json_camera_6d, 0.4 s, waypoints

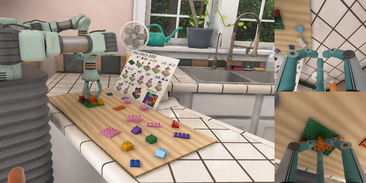R -250 26 1261, -3 96 26, 61 23 -76, 28, tips 0 -19 144, 20 11 145, -21 11 145. L -342 -197 1480, -5 96 28, -94 -14 32, 14, tips 0 15 133, 13 -8 133, -13 -7 132. Base. Camera 442, 5 -96 -28
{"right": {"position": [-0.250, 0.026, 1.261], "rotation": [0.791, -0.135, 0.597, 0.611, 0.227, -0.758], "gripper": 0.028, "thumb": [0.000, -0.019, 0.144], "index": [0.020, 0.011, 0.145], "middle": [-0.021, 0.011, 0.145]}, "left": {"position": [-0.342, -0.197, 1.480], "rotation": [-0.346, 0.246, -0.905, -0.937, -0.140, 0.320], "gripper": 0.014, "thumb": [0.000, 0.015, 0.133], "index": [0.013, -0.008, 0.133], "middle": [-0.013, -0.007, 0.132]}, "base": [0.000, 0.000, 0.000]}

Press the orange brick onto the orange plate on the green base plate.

{"right": {"position": [-0.250, 0.028, 1.262], "rotation": [0.791, -0.135, 0.597, 0.611, 0.227, -0.758], "gripper": 0.013, "thumb": [0.000, -0.008, 0.139], "index": [-0.008, 0.001, 0.130], "middle": [0.008, 0.002, 0.129]}, "left": {"position": [-0.343, -0.197, 1.480], "rotation": [-0.346, 0.246, -0.905, -0.937, -0.140, 0.320], "gripper": 0.015, "thumb": [0.000, 0.016, 0.133], "index": [0.013, -0.008, 0.133], "middle": [-0.014, -0.008, 0.133]}, "base": [0.000, 0.000, 0.000]}
